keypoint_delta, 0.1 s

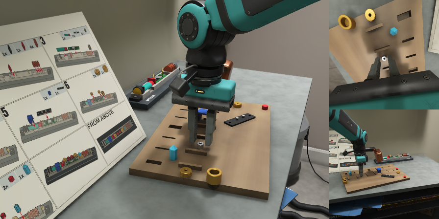R 75 319 590, 0 100 0, -92 0 39, 21. Camera 358, 0 40 92, 100 -1 0

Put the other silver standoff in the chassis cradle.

R499508500
